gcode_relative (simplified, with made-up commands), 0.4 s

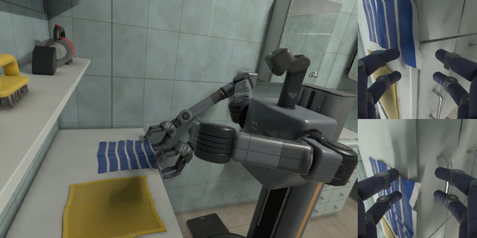R 448 -514 857, 77 0 -64, -64 1 -77, 58, tips 22 -39 176, 22 39 176, -22 39 176, -22 -39 176. L 447 -236 859, 77 -1 -64, -64 0 -77, 58, tips 22 38 176, 22 -38 176, -22 -39 176, -22 39 176. Camera 690 588 1445, -32 -88 -35, -95 30 11

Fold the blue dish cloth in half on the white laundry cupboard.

T1 G91 G1 X23.5 Y-13.2 Z3.5
T2 G91 G1 X23.3 Y12.2 Z2.6 A0.0 B0.0 C0.0 S58.0
